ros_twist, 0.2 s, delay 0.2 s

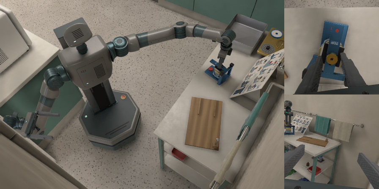R 392 -350 298, 56 82 -8, 83 -56 3, 128. L 468 799 140, 0 0 -100, -53 85 0, 43. Base. Camera 1214 -120 1551, -49 20 -85, 49 87 -8

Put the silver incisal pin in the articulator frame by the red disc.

right_twist: {linear: {x: 0.000, y: 0.000, z: 0.000}, angular: {x: 0.00, y: 0.00, z: 0.00}}
right_gripper: {position: 0.128}
left_twist: {linear: {x: 0.100, y: -0.168, z: 0.037}, angular: {x: -0.12, y: 0.14, z: 1.05}}
left_gripper: {position: 0.043}
cmd_vel: {linear: {x: 0.000, y: 0.000}, angular: {z: 0.00}}
